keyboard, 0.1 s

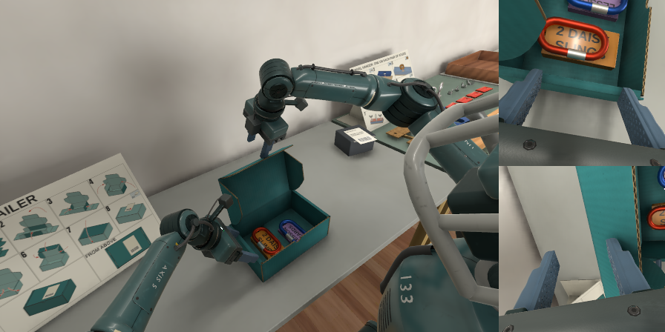R -11 349 570, -23 91 34, 51 41 -75, 50. L -68 540 401, 50 80 34, 55 2 -83, 79. Base. Camera 633, -6 59 81, 100 10 0

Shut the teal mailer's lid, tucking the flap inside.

R> d10 f7 s14
